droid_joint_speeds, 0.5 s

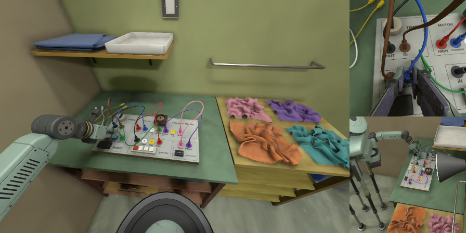R joints -105 91 79 124 80 63 4, 643 218 67, 53 -23 -82, -39 -92 0, 13. Torso joints 559. Base. Camera 237 -15 513, 72 -13 -69, -18 -98 0

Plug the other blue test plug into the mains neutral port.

[0.00, -0.01, 0.01, -0.01, -0.01, 0.00, 0.01, 0.94, 0.000, 0.000, 0.000, 0.000]
